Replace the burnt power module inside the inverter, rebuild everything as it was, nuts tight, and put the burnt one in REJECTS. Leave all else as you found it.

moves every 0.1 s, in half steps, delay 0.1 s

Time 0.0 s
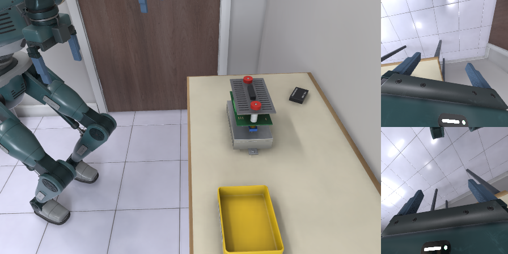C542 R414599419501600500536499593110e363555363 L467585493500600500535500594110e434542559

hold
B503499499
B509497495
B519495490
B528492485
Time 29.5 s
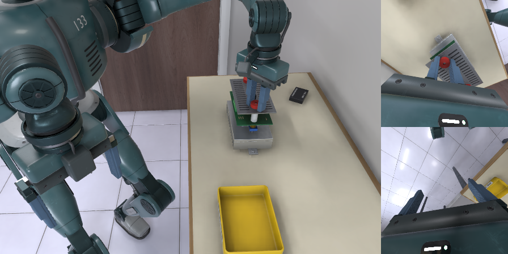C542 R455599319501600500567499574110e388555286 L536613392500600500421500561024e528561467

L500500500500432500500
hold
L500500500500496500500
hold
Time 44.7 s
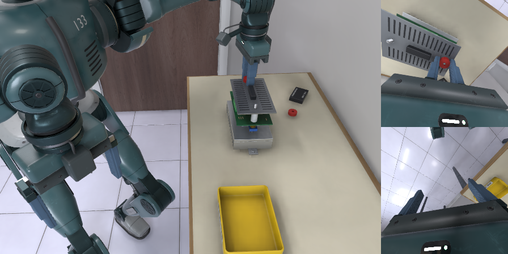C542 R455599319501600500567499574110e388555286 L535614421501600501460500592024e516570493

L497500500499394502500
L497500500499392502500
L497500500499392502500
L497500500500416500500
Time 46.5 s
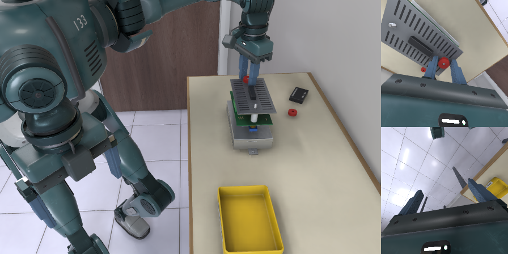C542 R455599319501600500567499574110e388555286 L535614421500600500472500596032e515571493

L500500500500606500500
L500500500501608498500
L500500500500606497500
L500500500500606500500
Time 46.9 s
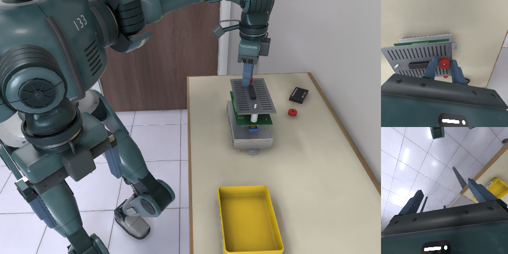C542 R455599319501600500567499574110e388555286 L535614421501600500547500588032e515571493

L500500500500606500500
L501500498500606500500e497494500
L500500500500606500500
L502500501500608500500
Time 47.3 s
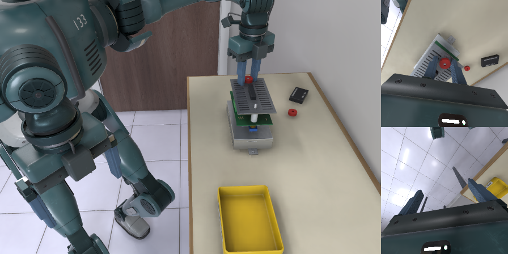C542 R455599319501600500567499574110e388554286 L535614421500600500596500529032e515571493

L500502500501608498500
L500500500501608498500
L500498500500606500500
L500500500500606500500
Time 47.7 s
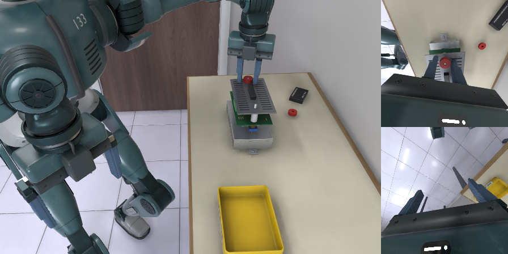C542 R455599319501600500567499574110e388554286 L535614421500600500588500453032e516571493

L500500500498606499500
L500500500500608500500
L500500500501606498500
L500500500501606498500
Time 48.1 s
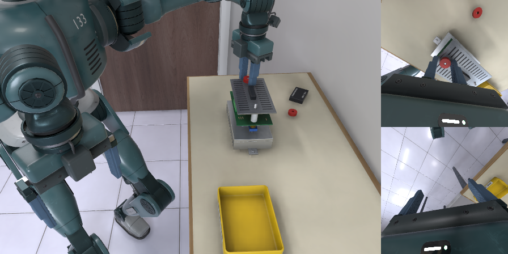C542 R455599319501600500567499574110e388554286 L535614421500600500529500404032e516571493

L499500502500608500500
L500500500500608500500
Re499500502 L500500500500606500500e499494502
L500500500500606500500
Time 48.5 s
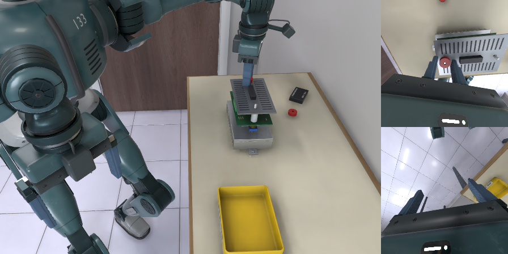C542 R455599319501600500567499574110e387554286 L535614422500600500453500412032e515571493

L501498498498600499500
L500502500500562500500
L500500500500524500500
hold
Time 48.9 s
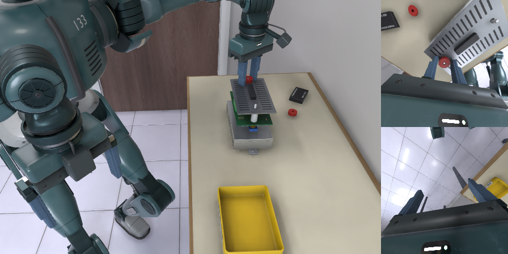C542 R455599319501600500567499574110e387554286 L535614421500600500417500444032e515571493

hold
L500500500500490500486
L500500500500476500500
L500500500500442500500
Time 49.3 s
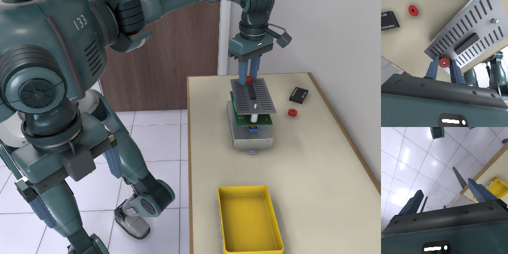C542 R455599319501600500567499574110e387554286 L535614422500600500420500440025e515571493

L498500499500408500500
L498500499500390500500
L500500500499386502492
L500500500499386502500
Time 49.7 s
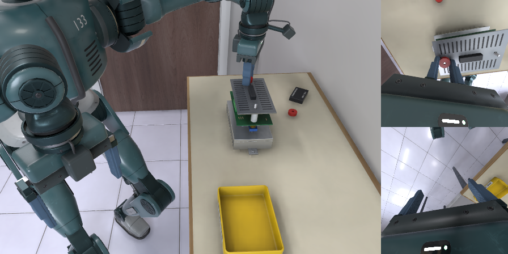C542 R455599319501600500567499574110e387554286 L535614421500600500484500401024e516571493

L500500500500386500500
L500500500500386500500
L499500502499386502500
Re500502500 L499500502499386502500e497494503
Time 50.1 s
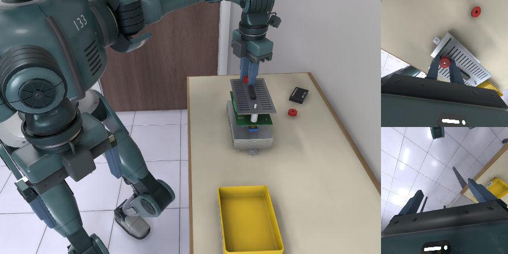C542 R455599319501600500567499574110e387554286 L535614421500600500562500422024e516571493

L499500502500386500500
L499500502500386500500
L499500502499386502500
L497500503499386502500
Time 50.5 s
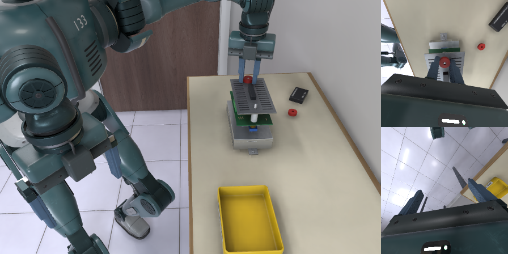C542 R455599319501600500567499574110e388554286 L535614421501600500600499494024e515571493

L497500503500386503500
L497500503500386503500
L497500503500386503500
L496500502500386503500
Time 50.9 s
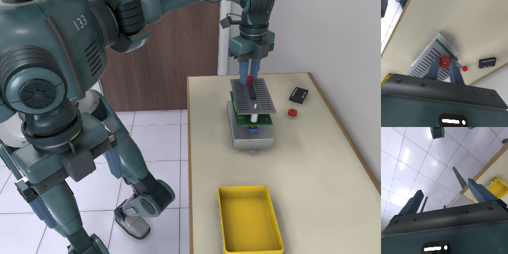C542 R455599319501600500567499574110e387554286 L536614421501600500572500570024e516571493

L496500502500384503500
L496500502499386502500
L496500502499386502500e495494503
L496500502499386502500
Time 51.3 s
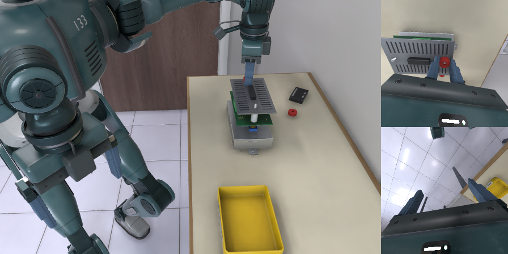C542 R455599319501600500567499574110e388554286 L536613421501600500496500600024e516571493

L496500502499388502500
L496500499499386502500
L496500499499386502500
L496500499499386502500
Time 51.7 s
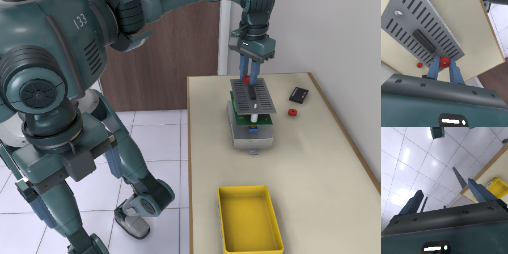C542 R455599319501600500567499574110e388554286 L536613422501600501423500564024e516571493

L496500499497394500500
L497500500497434500500
L497500500499476502500
hold
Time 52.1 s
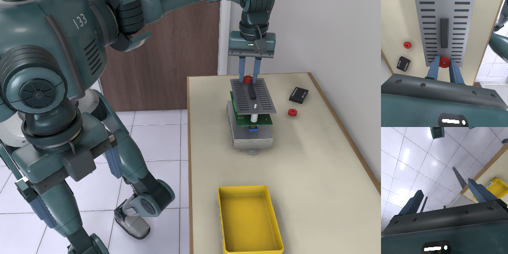C542 R455599319501600500567499574110e387554286 L535613422501600500402501518024e515571493

hold
L498500499500544500510
L498500499500588500508
L497500500500606500500
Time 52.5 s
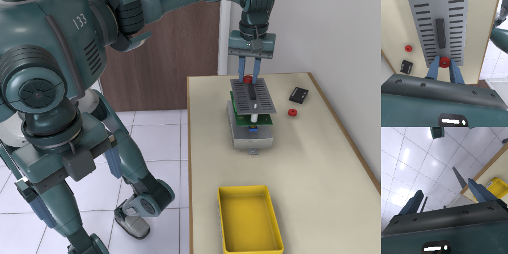C542 R455599319501600500567499574110e387554286 L535613421501600500412501547032e515571493

L498500499500606500500
L500500500500606500500
L500500500500608500500
L500500500500606500500
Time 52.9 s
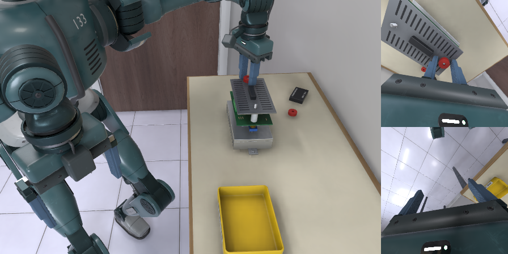C542 R455599319501600500567499574110e387554286 L535613421500600500471501596032e515571493

L500500500501606498500
L500500500501606498500
L500502500500606500500
L500500500500608500500
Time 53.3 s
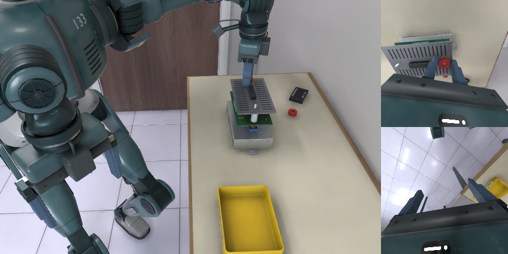C542 R455599319501600500567499574110e388554286 L535614421500600500547500588032e515572493

L500500500501608498500
L500500500501606498500
L500500500500606500500e500494500
L500500500500606500500
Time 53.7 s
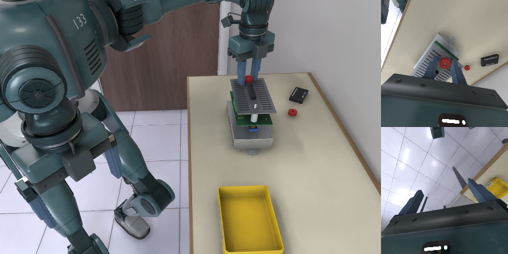C542 R455599319501600500567499574110e388554286 L535613421500600500596500529032e515571493

L500500500501606498500
L500500500501608498500
L500500500500608500500
L500500500500608500500
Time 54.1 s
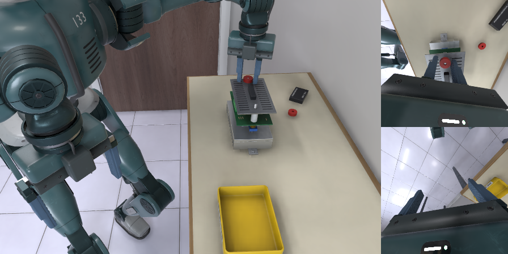C542 R455599319501600500567499574110e387553285 L535613421500600500588500453032e516571493

L500500500500606500500
L500500500501606498500
L500500500500606497500
L500500500500608500500
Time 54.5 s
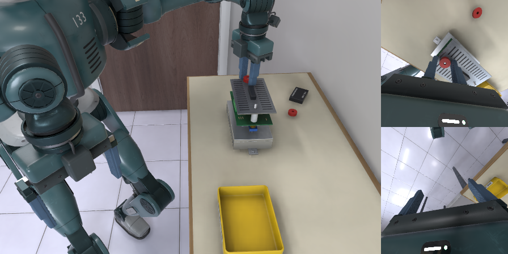C542 R455599319501600500567499574110e387553286 L535613421500600500529500404032e516572493

L502500501500606500500
L500500500500608500500
L500500500500606500500
L500500500501606498500
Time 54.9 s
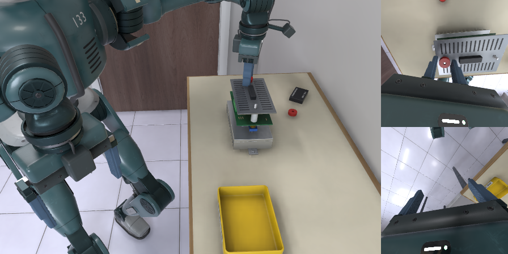C542 R455599319501600500567499574110e387553286 L535613421500600500453500412032e516572493

Re499500502 L500500500500600500500e499492502
L500500500500564500500
L500498500498526499500
hold
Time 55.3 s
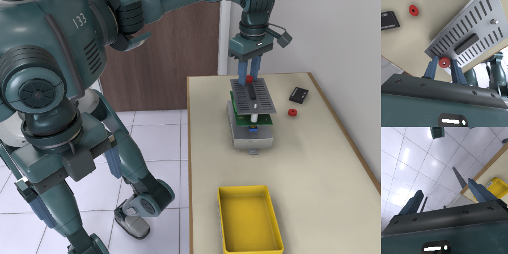C542 R455599319501600500567499574110e387553286 L535613421500600500417500444032e516571493

hold
L500500500500490500486
L500500500500476500500
L500500500500442500500
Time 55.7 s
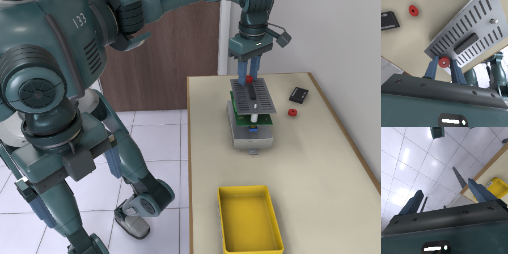C542 R455599319501600500567499574110e387553286 L535613422501600500422500438025e515571493

L498500499499408502500
L498500499499390502500
L500500500499386502492
L500500500499386502500
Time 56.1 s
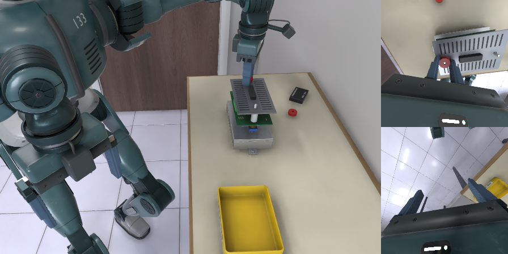C542 R455599319501600500567499574110e387553286 L535613421501600500485500401025e516571493

L500500500499386502500
L500500500499388502500
L500500500499386502500
L500500500499386502500
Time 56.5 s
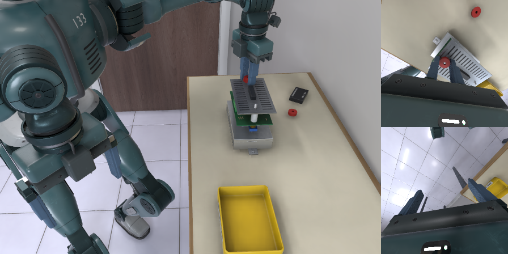C542 R455599319501600500567499574110e387553286 L535613421500600500563500422025e516572492

L499500502500386500500
L499500502500386500500
L499500502499386502500
L499500502499386502500
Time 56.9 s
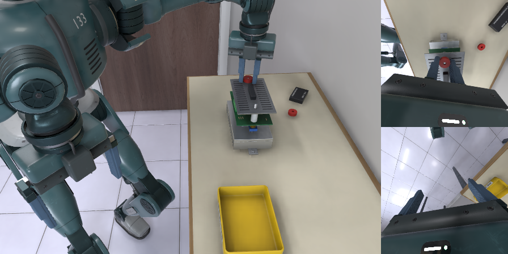C542 R455599319501600500567499574110e387553286 L535613421500600500600500494025e516572492

Re502500501 L499500502500386500500e497494503
L497500503500386500500
L497500503499388502500
L496500502500388503500
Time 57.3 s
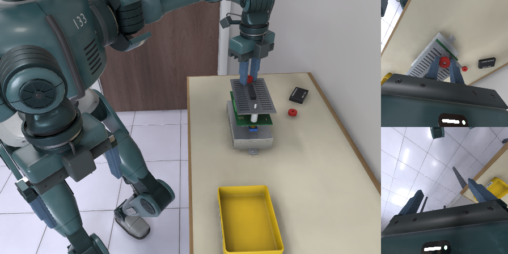C542 R455599319501600500567499574110e387553286 L536613421501600500571500570025e516571493

L496500502500386503500
L496500502499386502500
L496500502499386502500
L497500500499386502500
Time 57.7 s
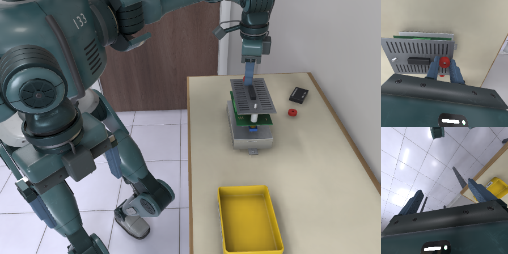C542 R455599319501600500567499574110e387553286 L536613421501600500496500600025e516571493

L496500499499388502500
L496500499499386502500
L496500499496386502500
L496500499497386500500
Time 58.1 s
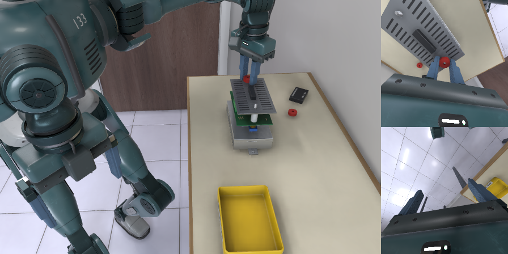C542 R455599319501600500567499574110e387553286 L536613422501600501430500571025e516572492

Re502500501 L496500499499396502500e497494503
L497500497499434502500
hold
L498500499500496500500
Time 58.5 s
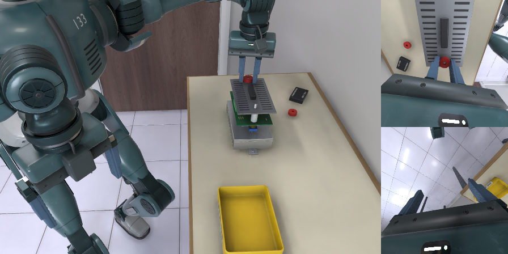C542 R455599319501600500567499574110e387553286 L535613422500600500402500519025e516571493

hold
hold
L498500499499544502510
L498500499500588500507
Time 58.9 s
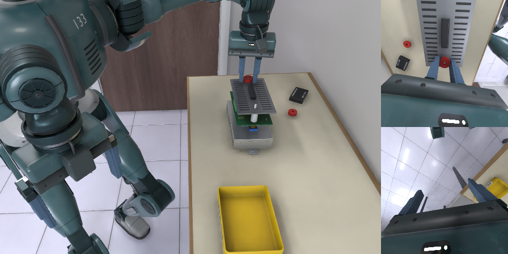C542 R455599319501600500567499574110e387553286 L535613421500600500404500529027e516571493

L498500499500608500500
L498500499500608500500
L500500500500606500500
L500500500500606500500
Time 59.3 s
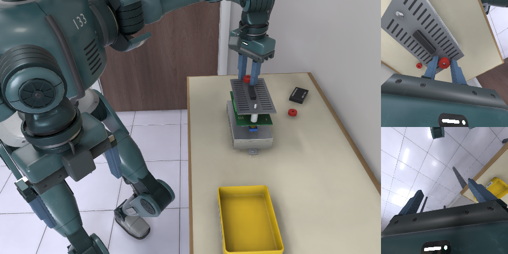C542 R455599319501600500567499574110e387553286 L535613421500600500453500588032e516571493

L500500500500606500500
L500500500500606500500
L500500500501608498500
L500500500501608498500
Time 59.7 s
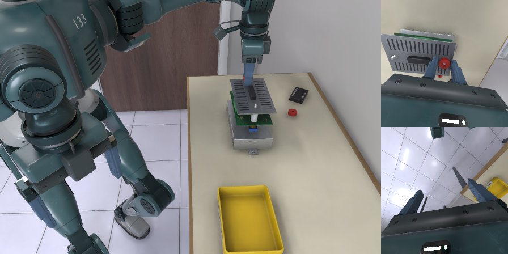C542 R455599319501600500567499574110e387553286 L535613421500600500529500596032e516572492

L500500500500606500500
L500502500500606500500
L500500500500606500500e497494503
Re503504500 L500500500500608500500
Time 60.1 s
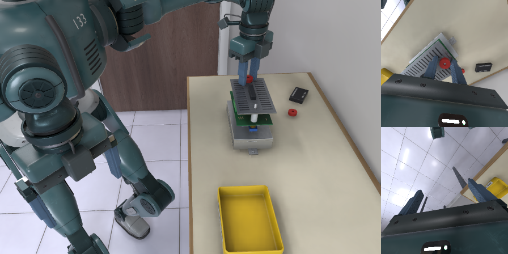C542 R455599319501600500567499574110e387553286 L535613421500600500588500547032e516571493

L500500500500608500500
L500500500500608500500e499498502
L500498500500606500500
L500502500501606498500
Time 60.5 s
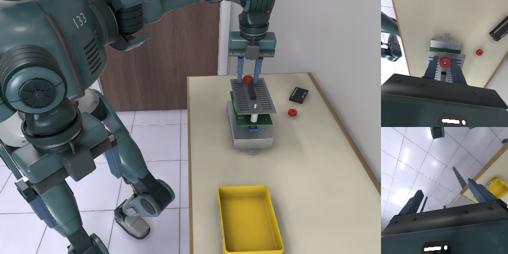C542 R455599319501600500567499574110e388553285 L535613421500600500596500471032e516571493

L500502500500608497500
L500500500500606500500
L502498501500606500500
L500500500500606500500
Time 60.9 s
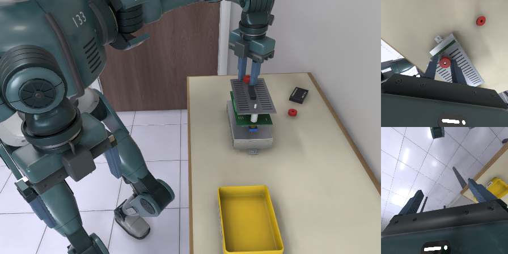C542 R455599319501600500567499574110e387553285 L535613421500600500547500412032e516571493

L500500500500606500500
L500500500500608500500
L500500500498608499500
L500500500500606497500
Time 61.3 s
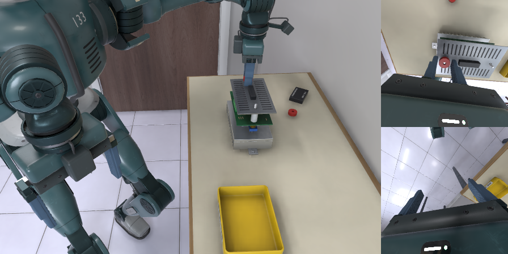C542 R455599319501600500567499574110e387553285 L535613421500600500470500404032e516572493

L500500500501606498500
L500500500500600500500
L500500500500564500500
L500500500500524500500
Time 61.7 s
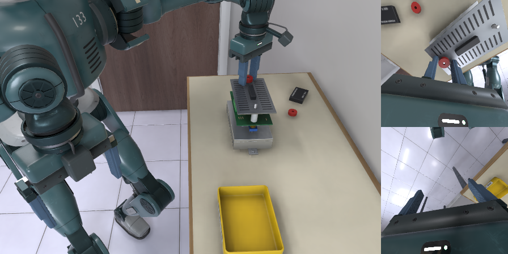C542 R455599319501600500567499574110e387553285 L535613421500600500418500443032e516572493

L500500500
hold
L500500500500498500486
L500500500500492500500
